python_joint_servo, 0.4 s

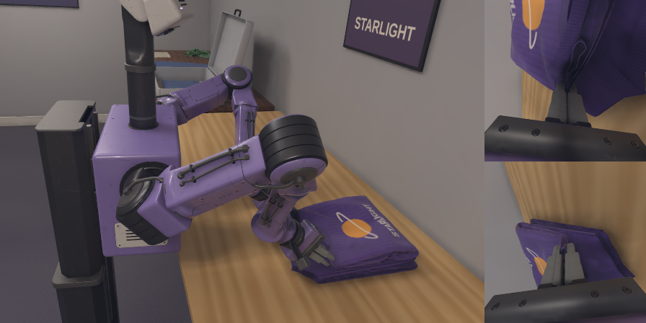R joints 132 24 29 134 -137 -64 61, 495 -136 868, 78 7 -62, -62 -6 -78, 8. L joints 114 23 50 131 10 94 10, 473 88 868, 78 8 -62, -62 -6 -78, 6. Torso joints 688. Base. Camera 99 -866 1494, 19 89 -42, 98 -19 6
right.servo_j([2.301, 0.414, 0.499, 2.347, -2.388, -1.121, 1.064])
right.gripper.move(0.008)
left.servo_j([1.993, 0.404, 0.870, 2.284, 0.180, 1.641, 0.175])
left.gripper.move(0.006)
torso.move(0.688)
base.move(0.000, 0.000, 0.000)

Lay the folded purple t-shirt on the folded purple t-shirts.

right.servo_j([2.262, 0.424, 0.495, 2.377, -2.438, -1.227, 1.144])
right.gripper.move(0.006)
left.servo_j([1.993, 0.357, 0.839, 2.303, 0.111, 1.703, 0.221])
left.gripper.move(0.004)
